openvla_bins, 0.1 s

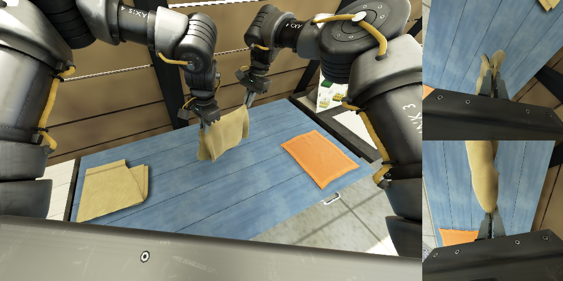R 158 -162 617, -11 68 72, -64 -60 47, 6. L -24 -42 524, 0 61 79, -64 -60 47, 7. Base. Head 5 52. Camera 1511, 0 -61 -79

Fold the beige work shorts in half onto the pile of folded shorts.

128 128 128 128 128 128 10 128 128 128 128 128 128 2 128 128 140 128 128
